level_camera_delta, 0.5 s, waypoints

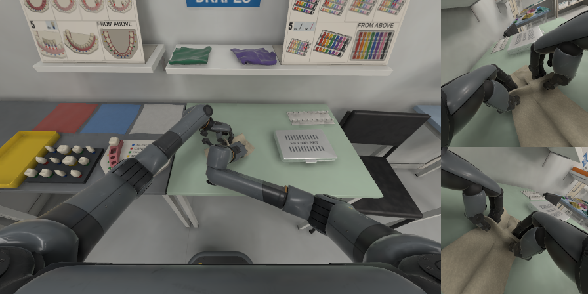R 60 618 434, -5 96 26, 81 -12 58, 1, tips 18 41 121, 25 59 123, 6 58 123, -14 43 57. L 29 618 505, 20 96 -19, -90 10 -43, 0, tips 18 -41 121, 25 -58 124, 6 -57 123, -14 -43 57. Base. Head 0 52. Camera 1420, 0 79 61, 100 0 0

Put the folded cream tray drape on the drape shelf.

R501476500500500500499t501509497i499493499m500495498r500499500 L499474500t500500501i500502500m500502501r500500500 B500500500
